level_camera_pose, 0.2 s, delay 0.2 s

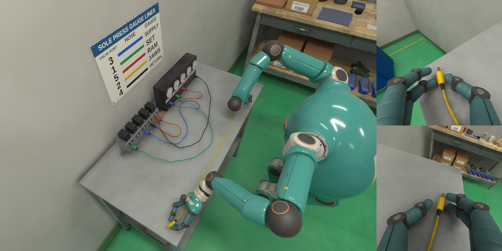R 330 926 947, 40 53 75, 91 -27 -30, 24, tips 0 -21 145, 12 21 146, -12 21 146. L -53 927 247, -68 53 -51, -44 26 86, 18, tips 0 19 144, 12 -23 146, -12 -10 144. Base. Camera 945, 0 78 62, 100 -1 0
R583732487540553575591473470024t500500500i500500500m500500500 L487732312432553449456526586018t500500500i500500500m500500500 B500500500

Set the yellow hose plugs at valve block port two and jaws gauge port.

R583733487541554574591472470029t500495502m500501500 L487733312433554449456527586000t500482496i500499500m500520491
